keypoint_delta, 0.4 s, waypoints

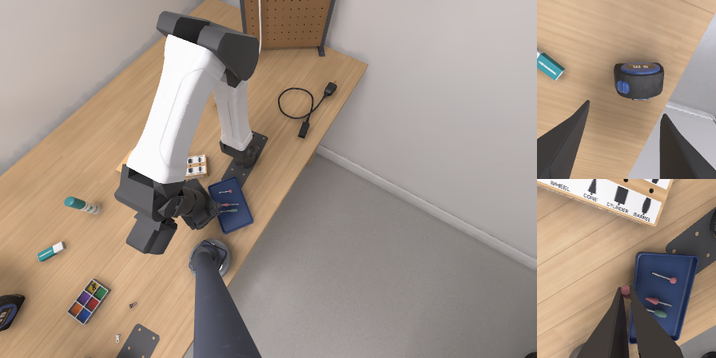R -185 551 174, 8 98 18, 76 -18 63, 9. L -631 506 -86, 0 100 -1, -43 -1 -90, 75. Camera 619, 0 93 36, 100 0 0

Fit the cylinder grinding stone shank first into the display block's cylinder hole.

R492501503463477572464481555 L500500500
